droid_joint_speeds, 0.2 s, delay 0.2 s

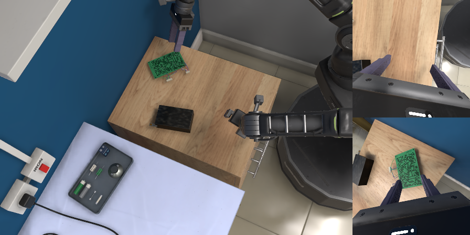R joints 54 32 6 73 15 52 -51, 515 -598 83, 45 19 -87, -13 -95 -27, 53. L joints -32 55 0 80 7 51 55, 479 -188 72, -13 -36 -92, -46 84 -27, 110. Torso joints 327. Camera 800 166 1275, -10 -38 -92, -86 50 -11

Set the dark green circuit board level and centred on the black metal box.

[0.04, 0.14, 0.01, 0.02, 0.03, -0.15, -0.09, 0.52, 0.00, 0.00, 0.00, 0.00, 0.00, 0.00, 0.00, 0.00, 0.000]
